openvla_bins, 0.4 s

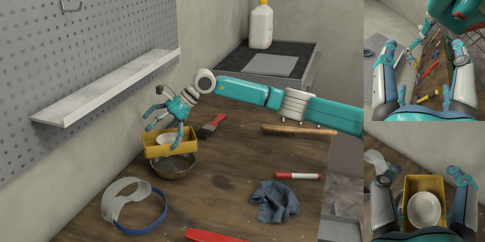R -77 28 1063, -68 70 23, 38 6 92, 124, tips 0 -62 123, 61 0 123, 0 75 118, -76 0 118. L 303 262 347, 9 -41 91, 98 22 1, 126, tips 0 73 123, 73 0 123, 0 -73 123, -73 0 123. Camera 658, -4 -88 -47

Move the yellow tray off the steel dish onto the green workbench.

130 129 124 128 128 128 221 128 128 128 128 128 128 128 126 127 131 128 128 128 128 128 128 128 128 255 128 128 128 128 128 128 128 128 128 128 128 128
